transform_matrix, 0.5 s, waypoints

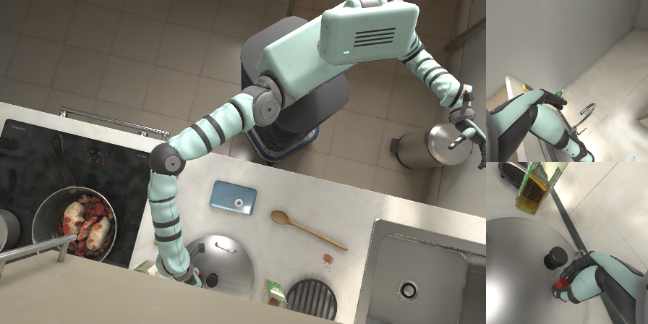R 429 -676 48, 0 0 -100, 98 -20 0, 15, tips 13 26 106, 18 54 106, 3 52 106. L 511 209 216, 43 -89 16, -89 -44 -7, 81, tips 13 10 103, 18 -89 104, 3 -89 105. Base. Camera 263 -399 1046, -8 5 -100, 51 86 0
right matrix: 0.197 0.980 -0.005 0.429 0.980 -0.197 -0.002 -0.676 -0.003 -0.004 -1.000 0.048; gripper: 0.015; thumb: 0.013 0.026 0.106; index: 0.018 0.054 0.106; middle: 0.003 0.052 0.106
left matrix: -0.136 -0.893 0.429 0.511 0.117 -0.444 -0.888 0.209 0.984 -0.071 0.165 0.216; gripper: 0.081; thumb: 0.013 0.010 0.103; index: 0.018 -0.089 0.104; middle: 0.003 -0.089 0.105
base: 0.000 0.000 0.000

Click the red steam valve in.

right matrix: 0.197 0.980 -0.008 0.428 0.980 -0.197 -0.003 -0.676 -0.005 -0.007 -1.000 0.049; gripper: 0.000; thumb: 0.014 0.046 0.098; index: 0.017 0.043 0.101; middle: 0.004 0.047 0.103
left matrix: -0.136 -0.893 0.429 0.511 0.117 -0.444 -0.888 0.210 0.984 -0.071 0.165 0.216
